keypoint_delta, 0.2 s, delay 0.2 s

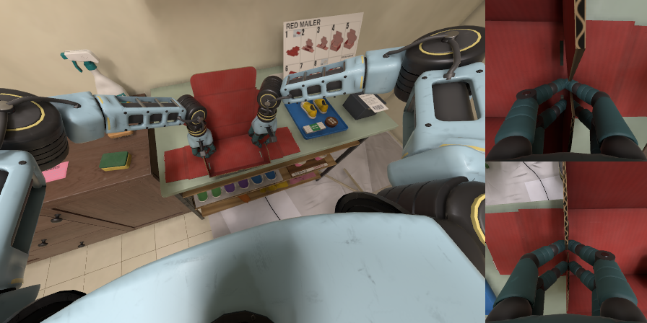R 87 516 381, 0 100 0, -97 0 -26, 0, tips 19 -6 131, 19 8 131, -19 10 130, -19 -4 130. L -136 554 349, 0 100 1, -96 0 -27, 0, tips 19 3 130, 19 -7 130, -19 -5 131, -19 8 130. Base. Head -17 61. Camera 571, 3 87 49, 100 -3 0

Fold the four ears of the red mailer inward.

R495510503501500500501500500t500519489i500471482m500476486r500522484 L499502501502500498502500498t499501498i500506496m500505495r500493495 B500500500 E501500
